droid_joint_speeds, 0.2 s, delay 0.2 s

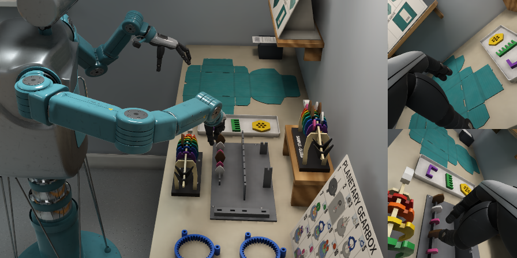R joints 96 38 -100 87 101 -39 -14, 568 -105 116, -1 8 -100, 54 84 6, 6, tips 15 32 124, 16 62 126, 6 43 74. L joints 24 39 3 137 33 -96 26, 471 307 187, 21 0 -98, -98 0 -21, 96, tips 15 12 123, 21 -106 124, 4 -106 125. Torso joints 278. Base. Camera 360 -1424 1013, 9 84 -54, 99 -11 0

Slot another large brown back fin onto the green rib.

[-0.21, -0.32, 0.20, -0.67, 0.24, -0.37, -0.81, 0.94, 0.000, 0.000, 0.000, 0.000, 0.000, 0.000, 0.000, 0.000, 0.000, 0.00, 0.00, -0.01, 0.01, 0.00, -0.01, 0.01, 0.00, 0.000, 0.000, 0.000, 0.000, 0.000, 0.000, 0.000, 0.000, 0.000, 0.000, 0.000, 0.000, 0.00]
